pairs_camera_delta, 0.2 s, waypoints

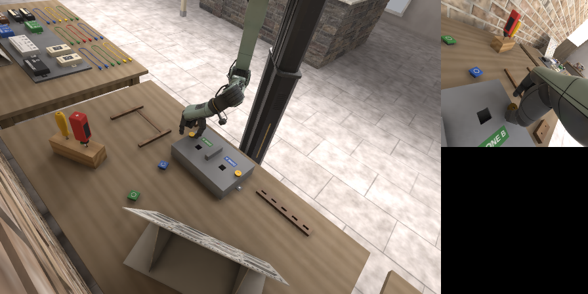R -131 -58 1086, -25 68 69, -96 -28 -7, 25, tips 19 28 149, 18 92 154, 8 53 90, -13 48 79. Base. Camera 835, 17 -69 -71

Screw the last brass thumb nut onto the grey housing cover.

position x=-2 y=+0 z=+1 rotation rx=+0.0 ry=+0.0 rz=+0.1 grip=-15 thumb thumb_x=+0 thumb_y=+7 thumb_z=-1 index index_x=-2 index_y=+1 index_z=+0 middle middle_x=-1 middle_y=+0 middle_z=+0 ring ring_x=+0 ring_y=+0 ring_z=+0 | base forward=+0 left=+0 turn_left=+0.0
